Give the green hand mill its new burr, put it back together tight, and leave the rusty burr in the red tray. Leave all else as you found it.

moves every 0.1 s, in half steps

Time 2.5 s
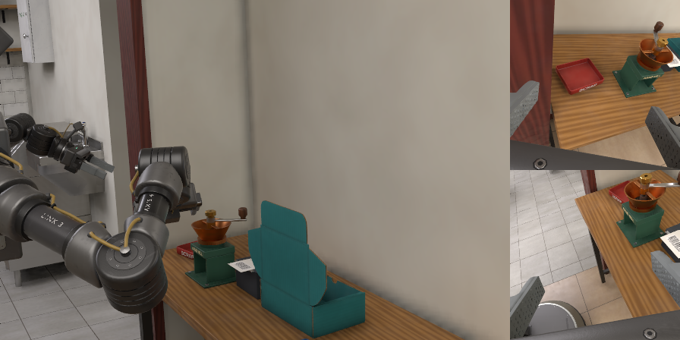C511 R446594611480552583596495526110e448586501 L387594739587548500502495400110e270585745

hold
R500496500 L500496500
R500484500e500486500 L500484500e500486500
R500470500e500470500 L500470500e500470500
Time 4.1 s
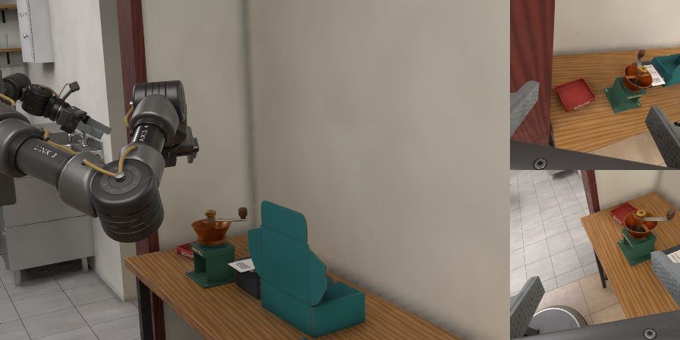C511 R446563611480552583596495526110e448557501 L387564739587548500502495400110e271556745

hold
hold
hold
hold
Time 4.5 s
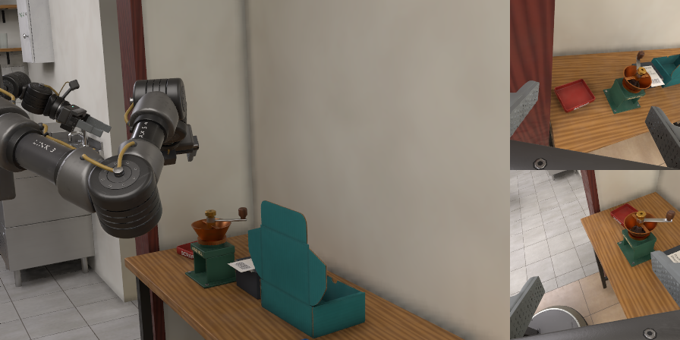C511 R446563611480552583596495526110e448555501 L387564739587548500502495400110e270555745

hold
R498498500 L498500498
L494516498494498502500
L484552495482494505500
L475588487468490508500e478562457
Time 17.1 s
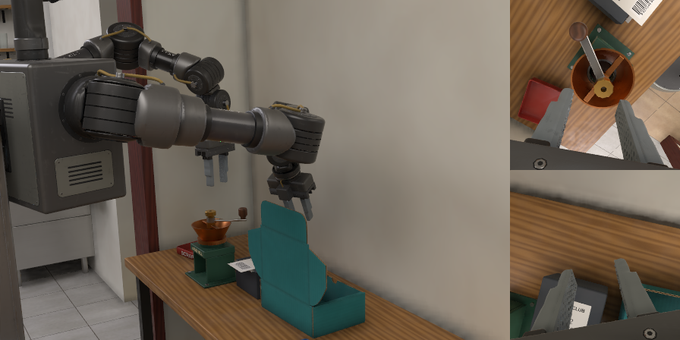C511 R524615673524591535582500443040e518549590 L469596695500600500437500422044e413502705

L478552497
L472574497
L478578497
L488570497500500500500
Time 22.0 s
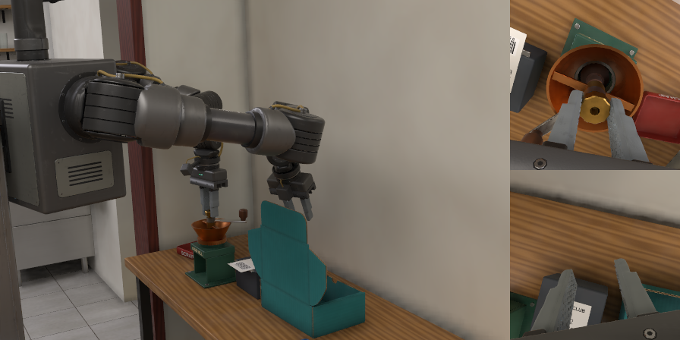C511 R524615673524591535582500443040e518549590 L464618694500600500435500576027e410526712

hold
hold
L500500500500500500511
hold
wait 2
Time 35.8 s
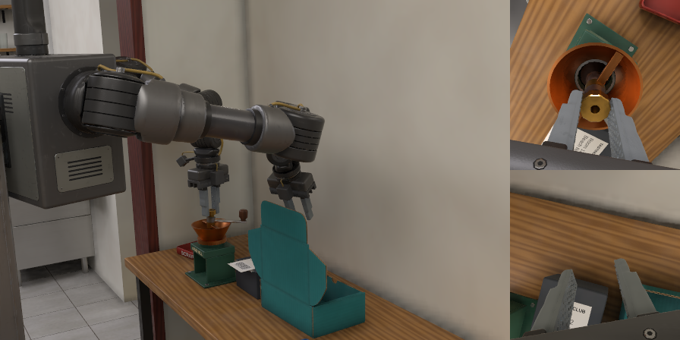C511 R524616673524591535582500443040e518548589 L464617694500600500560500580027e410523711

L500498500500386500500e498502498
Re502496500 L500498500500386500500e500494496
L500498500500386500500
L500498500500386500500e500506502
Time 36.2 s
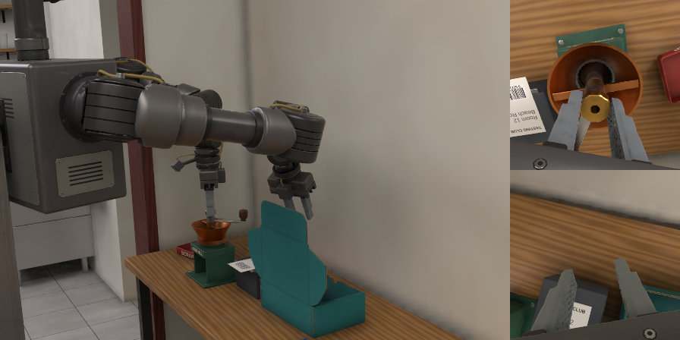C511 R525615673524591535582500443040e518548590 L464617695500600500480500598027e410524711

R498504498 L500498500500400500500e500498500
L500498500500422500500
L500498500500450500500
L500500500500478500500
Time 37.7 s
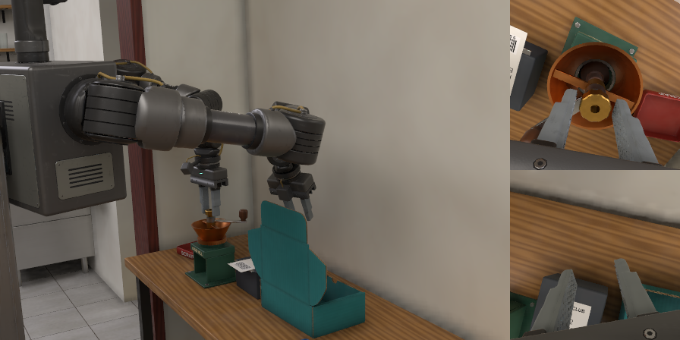C511 R524615673524591535582500443040e518549590 L464617695500600500435500576038e410525712

L500498498500530500500e504484496
L500498498500574500500
L500500500500604500500
L498502500500614502500
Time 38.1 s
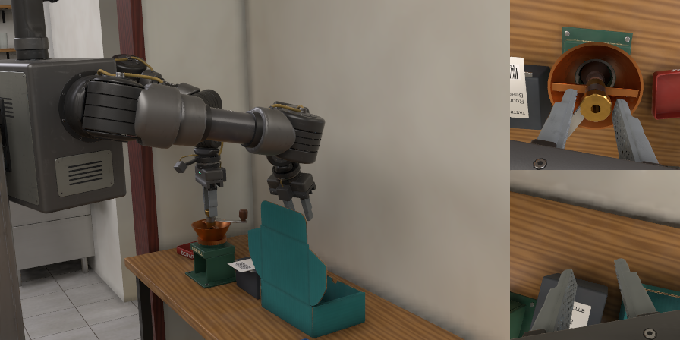C511 R524615673524591535582500443040e518549590 L464617694500600500475500597038e411522711

L500498502500616500500e506468490
L500498500500614500500
L500498500500616500500
L500500498500616500500
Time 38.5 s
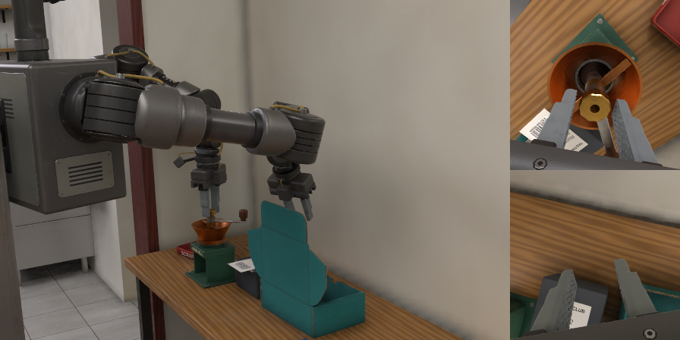C511 R524615673524591535582500443040e518549590 L464617694500600500546500589038e413516708

L498500500500614500500
L498500500500614500500
L500498500500612500500e502492496
L500500500500616500500
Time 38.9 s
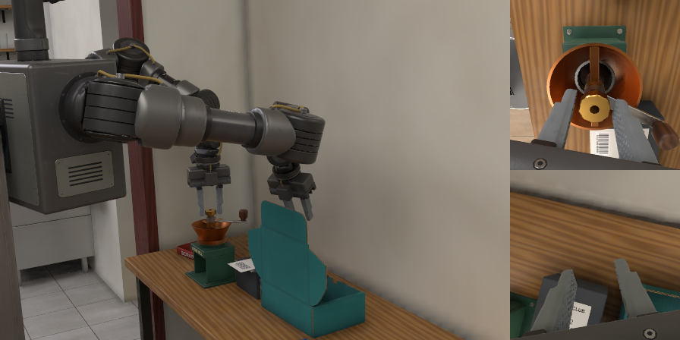C511 R524615673524591535582500443040e518549590 L464617694500600500599500516038e414512707

L500500500500616500500e498506504
L500500500500614500500
L498500500500616500500e500500500
L500500500500614500500e500500500
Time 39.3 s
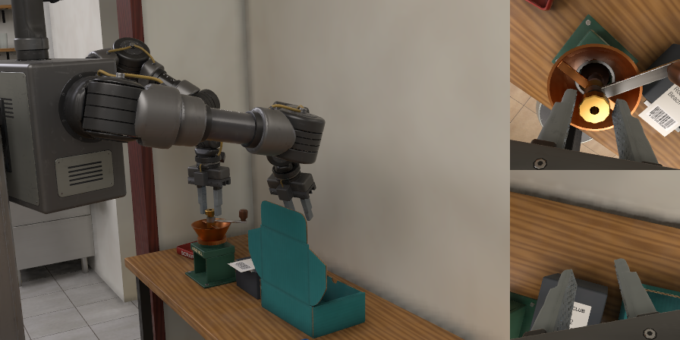C511 R524615673524591535582500443040e518549590 L464617695500600500577500436038e414512707

L500500500500612500500e498500502
L500498500500614500500e498500502
L498500498500616500500e498502502
L500500500500616500500e500500500
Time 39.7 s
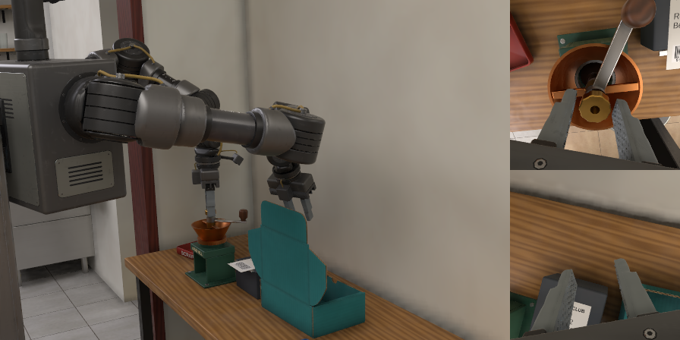C511 R524615673524591535582500443040e518549590 L464617695500600500504500400038e414513707

L500500500500614500500e498500502
L500498500500616500500e500498500
L500500500500614500500e500500500
L500500500500614500500e500498500
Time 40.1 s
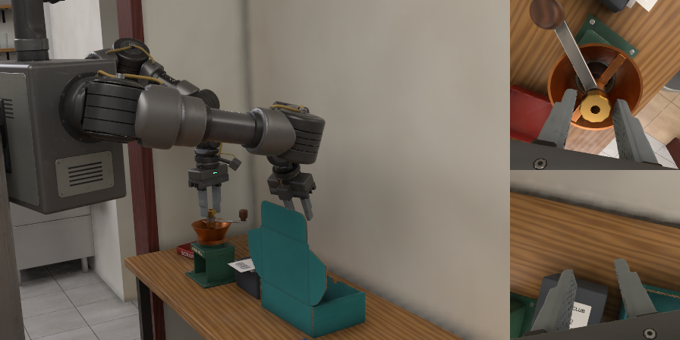C511 R524615673524591535582500443040e518549590 L464617695500600500429500429038e414512707

L500500500500614500500e502498498
L500500500500614500500
L500500500500600500500
L500498500500580500500
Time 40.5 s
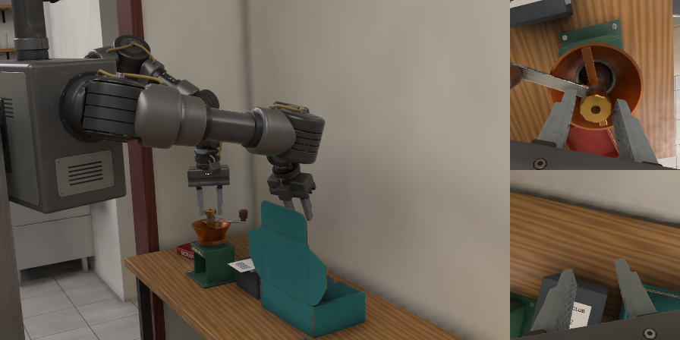C511 R524615673524591535582500443040e518549590 L464617695500600500400500494038e414510705

L498498500500550502500
L500498500500522500500
L500500500500504500500
L500500500500500500462
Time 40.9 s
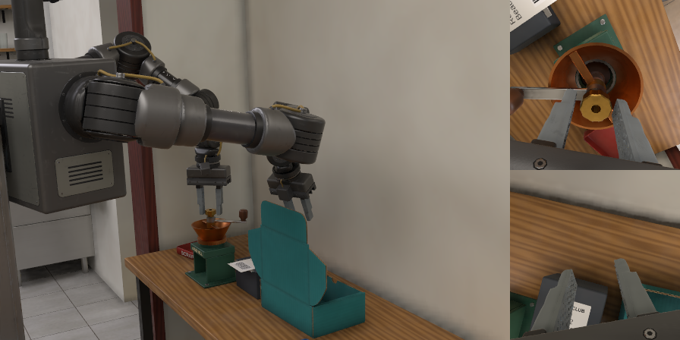C511 R524615673524591535582500443040e518549590 L464617695500600500403500524038e415509704

hold
L500500500
hold
hold
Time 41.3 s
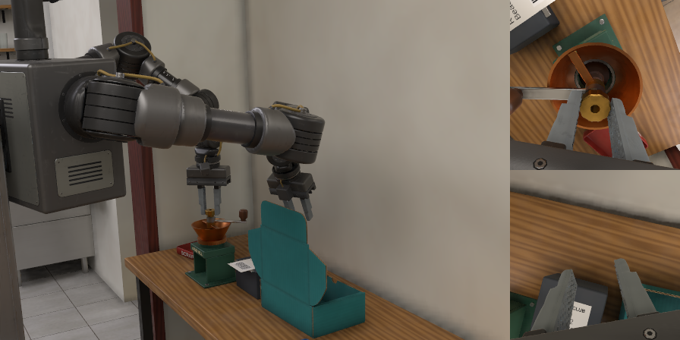C511 R524615673524591535582500443040e518549590 L464617695500600500403500524028e415509704

L500500500500470500500
L500500500500426500500
L500500500500396500500
L500500498500386500500
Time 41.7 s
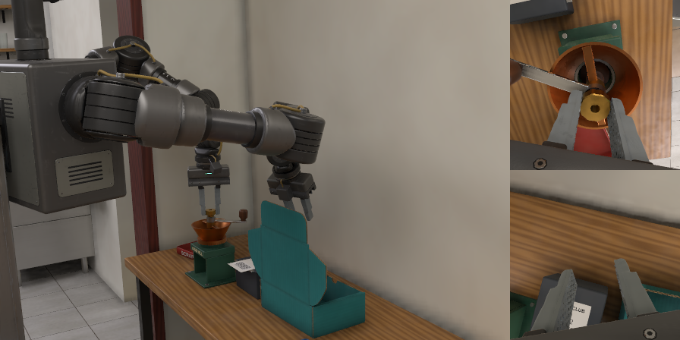C511 R524615673524591535582500443040e518549590 L464617695500600500402500480027e414512706

L502500498500384500500
L502500498500384500500
L502500498500386500500
L502500498500386500500
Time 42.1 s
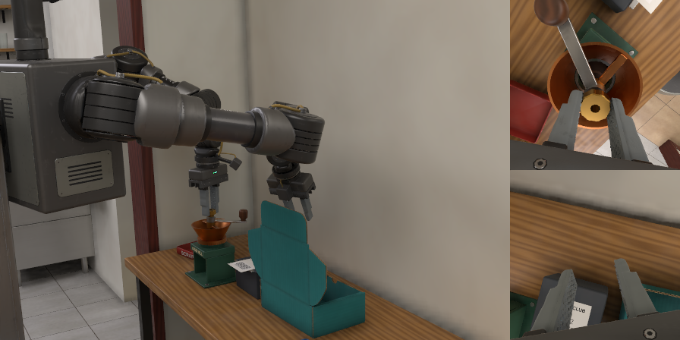C511 R524615673524591535582500443040e518549590 L464617695499600500441500419027e412518709

L502500500500386500500
L502500500500384500500
L502500500500386500500e496516506
L502500500500386500500e500500500
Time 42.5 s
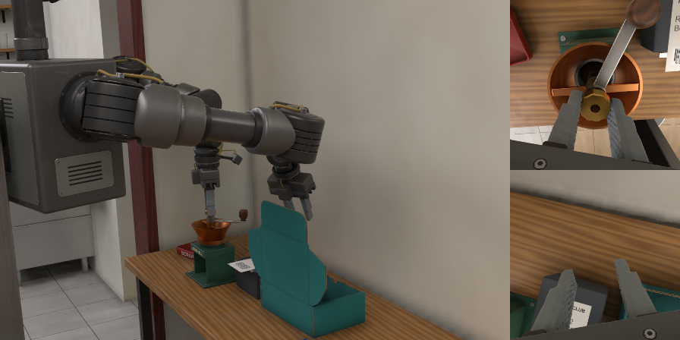C511 R524615673524591535582500443040e518549590 L464617694500600499530500404027e410523711

L502500500502384500500
L502500500502386500500e502500498
L502500500500386500500e500494500
L502500502500384500500e500496500
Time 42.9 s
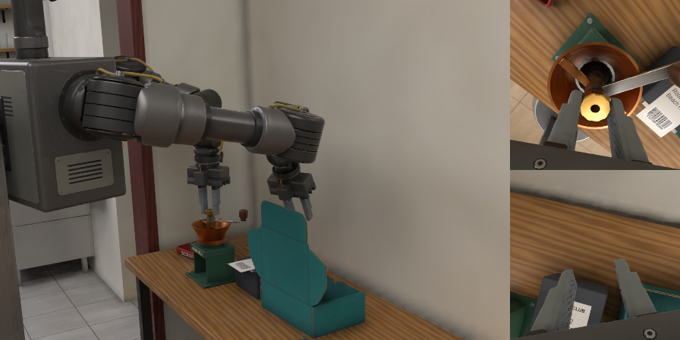C511 R524615673524591535582500443040e518549590 L464617694500600500591500458027e410523711

L502500502500384502500e502502498
L502500502500386502500e502500500
L502500502500384500500e500500500
L500500502500386500500e500500498
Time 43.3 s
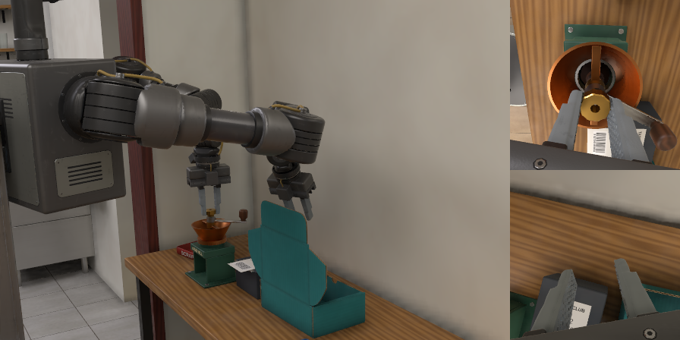C511 R524615673524591535582500443040e518549590 L464616694500600500596500530027e410523711

L500500502500386502500e502494498
L500500502500386502500
L500500500500384502500e502500500
L500500500500386500500e502492498
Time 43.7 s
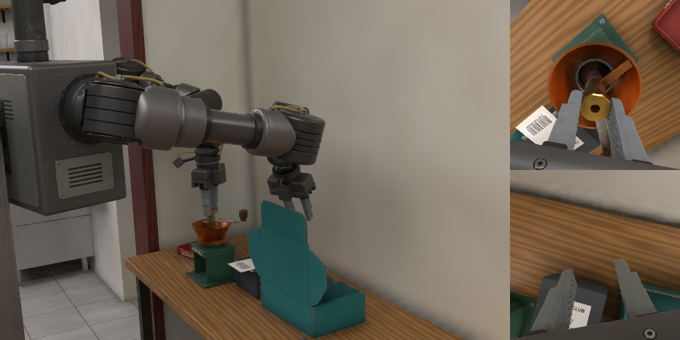C511 R524615673524591535582500443040e518549590 L464616694500600500532500595027e410524711

L500500500500386500500e502492498
L500500500500386500500
L500500500500398500500
L500500500500420500500e498516504
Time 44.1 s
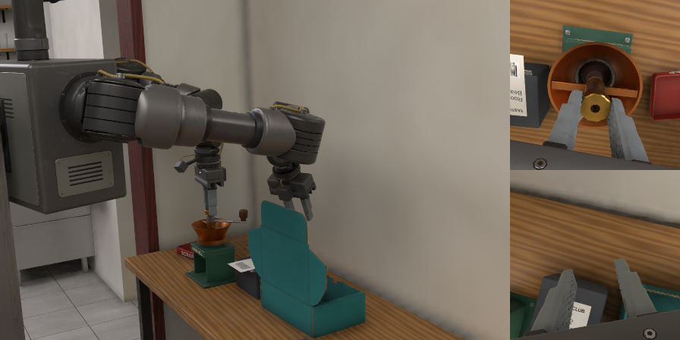C511 R524615673524591535582500443040e518549590 L464616695500600500455500589027e410525711

L500500500498450500500
L500500500500478500500
hold
hold
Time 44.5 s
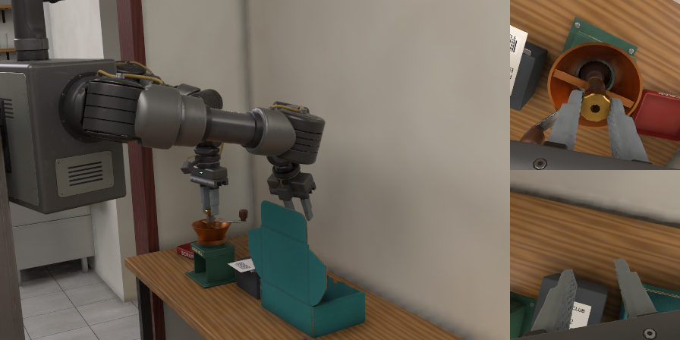C511 R524615673524591535582500443040e518549590 L464616695500600500436500576027e410526712

L500500498500500500511
hold
hold
hold
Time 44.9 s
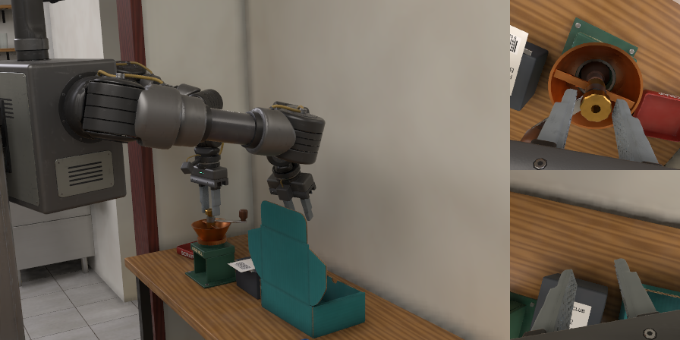C511 R524615673524591535582500443040e518549590 L464616694500600500435500576038e410526712

L500500500500512500500
L498500500500552500500
L498498500500592500500e502476498
L498498500500612500500
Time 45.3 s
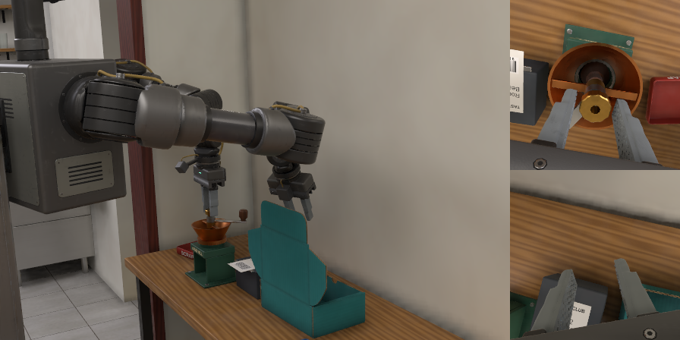C511 R524615673524591535582500443040e518549590 L464617694500600500456500590038e410524711

L500498500500614500500
L500500500500614500500e509470488
L502500500500614500500
L500500500500616500500
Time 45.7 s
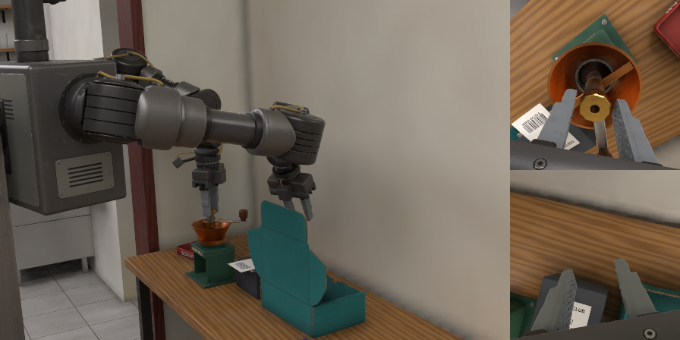C511 R524615673524591535582500443040e518549590 L464616695500600500546500589038e412518709

L500498500500616500500
L498498500500616500500e509468486
L498500500500612500500
L500500500500612500500e504490494
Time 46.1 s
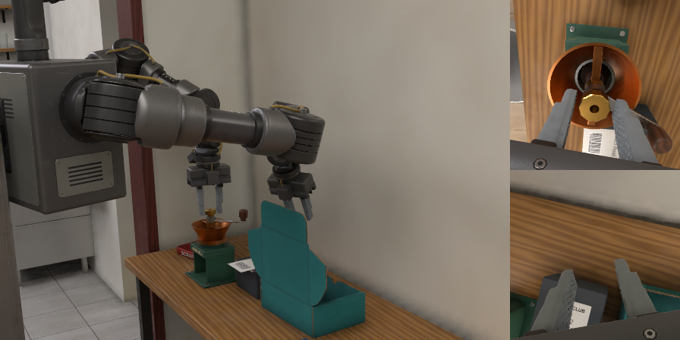C511 R524615673524591535582500443040e518549590 L464616695500600500597500525038e414512707

L500500500500616500500e500506502
L500500502500616500500e498506504
L500500500500614500500e500500500
L498500498500614500500e500500500
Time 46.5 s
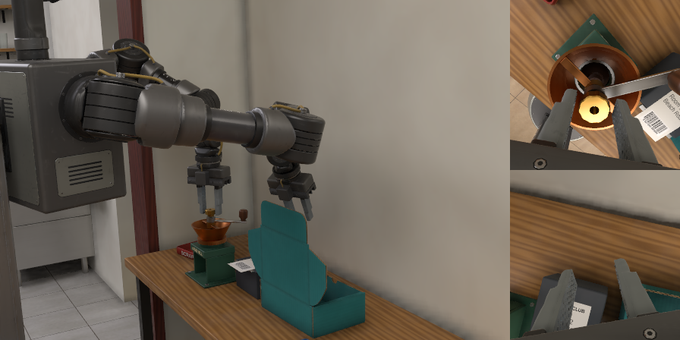C511 R524615673524591535582500443040e518549590 L464616695500600500584500445038e414513707

L500498498500614500500
L500500500500616500500e498500502
L500500500498614500500e498502502
L498500502498616500500e498500502
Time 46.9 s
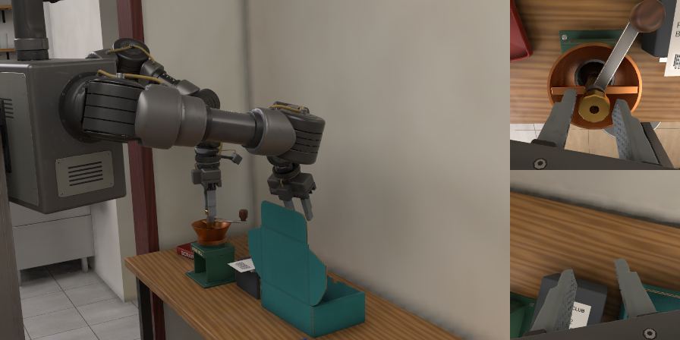C511 R524615673524591535582500443040e518549590 L464616694500600500515500401038e414512707

L500498500500614500500e500500500
L500498500500614498500
L500500498500616500500e500500500
L500500500500614500500e500500500
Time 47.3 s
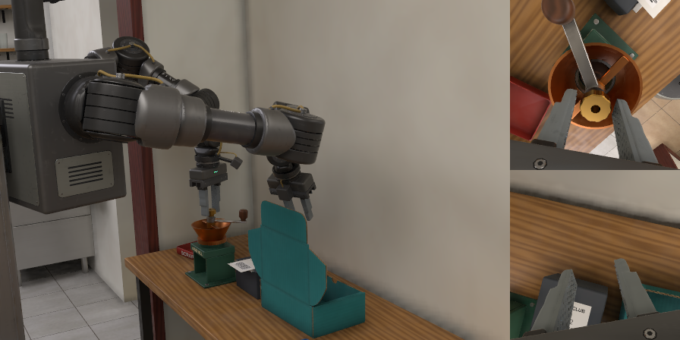C511 R524615673524591535582500443040e518549590 L464616694500600500437500422038e414512707

L500502500500616500500e500506502
L500500500500616500500e498506504
L500500500500610500500
L500500500500590500500
